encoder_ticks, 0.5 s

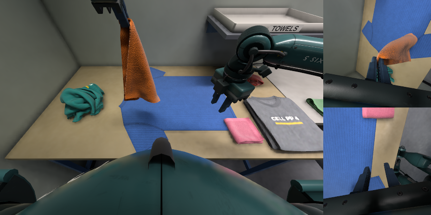R joints 100 55 -94 121 -83 91 -45, 385 -208 1033, 1 -1 -100, -94 -35 0, 34. L joints 120 32 -79 105 88 -98 -17, 467 95 1269, 58 -1 -82, -82 0 -58, 4. Torso joints 427. Base. Head 0 50. Camera 106 0 1350, 64 0 -77, 0 -100 0
3187,2673,980,3420,1101,3085,1539,34,3409,2408,1149,3243,3047,930,1853,4,427,0,0,2048,2048,2616

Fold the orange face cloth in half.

3179,2673,980,3421,1094,3081,1540,34,3405,2411,1147,3252,3042,934,1856,0,478,0,0,2048,2048,2616
